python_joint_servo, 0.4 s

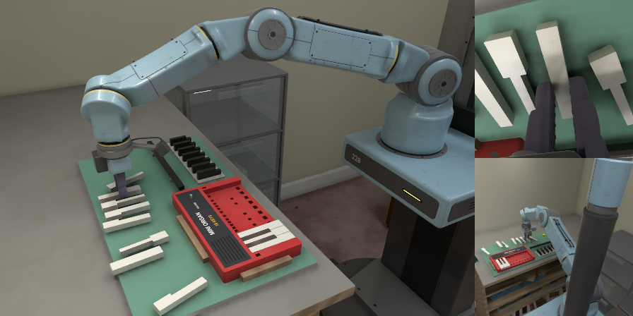R joints 15 69 15 46 -37 78 -27, 752 -116 35, 0 0 -100, 2 -100 0, 12. Torso joints 524. Base. Camera 855 626 514, -39 -78 -49, -90 44 0
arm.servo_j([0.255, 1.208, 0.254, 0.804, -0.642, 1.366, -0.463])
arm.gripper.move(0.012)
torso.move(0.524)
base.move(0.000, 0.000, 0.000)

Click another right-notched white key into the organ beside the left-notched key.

arm.servo_j([0.254, 1.197, 0.252, 0.803, -0.644, 1.381, -0.470])
arm.gripper.move(0.000)
